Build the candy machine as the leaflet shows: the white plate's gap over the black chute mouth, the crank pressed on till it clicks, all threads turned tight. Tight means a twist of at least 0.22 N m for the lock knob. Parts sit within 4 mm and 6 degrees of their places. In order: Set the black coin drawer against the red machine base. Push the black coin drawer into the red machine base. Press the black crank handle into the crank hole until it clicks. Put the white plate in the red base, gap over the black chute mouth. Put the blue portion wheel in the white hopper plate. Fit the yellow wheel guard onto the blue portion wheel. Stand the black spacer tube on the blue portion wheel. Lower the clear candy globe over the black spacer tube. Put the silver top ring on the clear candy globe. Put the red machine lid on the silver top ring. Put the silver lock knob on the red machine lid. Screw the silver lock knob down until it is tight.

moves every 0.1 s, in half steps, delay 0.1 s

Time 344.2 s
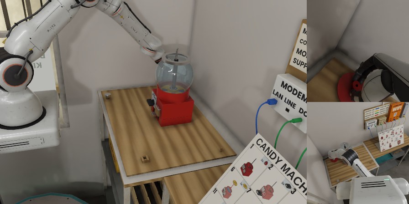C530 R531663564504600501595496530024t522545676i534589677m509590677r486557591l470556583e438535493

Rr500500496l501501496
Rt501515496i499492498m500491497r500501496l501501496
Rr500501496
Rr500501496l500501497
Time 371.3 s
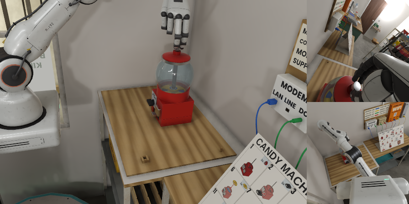C530 R526584513499600497506497400026t520541676i534587678m509591678r486561579l469559572e438529485

R498498498506452500500t500493500i500509500m500506500r500497504l500499502
R498496496506444500500t501493500r500497509l501497508
R498496498508432500500t501497500r500498506l501498505
R496496498508426502500i500502500r500499504l501498508
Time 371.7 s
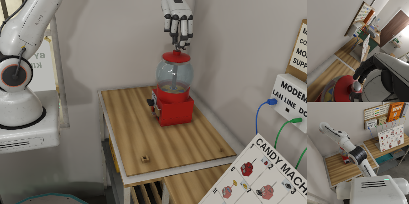C530 R526584514498600501547501412040t521535676i534596678m509596678r486558587l469557578e425516476

R496496496508418504500r500500503l501499506
R498498498506410504500
R498496498506406504500r500500503
R498496498506416504500r500500503
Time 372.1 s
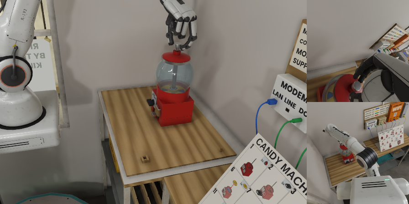C530 R526584514492600501591508458039t521536676i534596678m509596678r486558590l470556584e413507464

R498496496504422504500r500500503l500500501
R498496496504426504500r500500503
R500496498502432504500
R500496498502436504500
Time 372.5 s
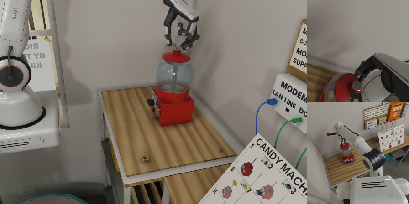C530 R526584514487599497598513513039t521536676i534596678m509596678r486557594l470556585e410505458

R498498498502438504500
R498498498500438504500
R498498498498436504500
R498498500498432506500
